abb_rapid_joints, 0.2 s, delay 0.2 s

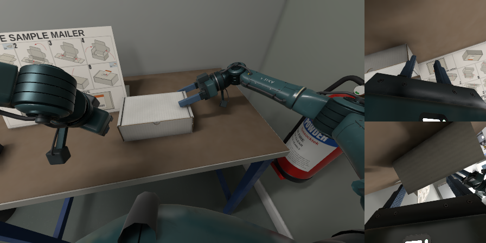R joints 69 41 -73 71 -38 62 -65, 561 -105 875, 2 93 -36, -96 12 26, 102. L joints 133 34 -129 131 -104 66 69, 434 156 910, 54 12 -84, 35 87 35, 46. Torso joints 275. Base. Head -11 45. Camera 109 -16 1206, 70 -14 -70, -20 -98 0
T_ROB_R: MoveAbsJ [69.0,41.3,-72.8,70.7,-38.5,62.3,-65.2], vmax, fine, tool0;
T_ROB_R: g_MoveTo 101.8;
T_ROB_L: MoveAbsJ [133.5,33.6,-128.8,130.5,-104.3,66.3,68.9], vmax, fine, tool0;
T_ROB_L: g_MoveTo 46.3;
Set_torso [274.9];
Set_base [0.0,0.0,0.0];
Set_head [-11.4,44.7];

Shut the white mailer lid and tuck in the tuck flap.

T_ROB_R: MoveAbsJ [71.1,41.6,-72.7,71.2,-38.8,62.9,-63.3], vmax, fine, tool0;
T_ROB_R: g_MoveTo 101.7;
T_ROB_L: MoveAbsJ [126.1,59.8,-126.4,135.5,-123.1,73.3,41.7], vmax, fine, tool0;
Set_base [0.3,0.1,0.0];
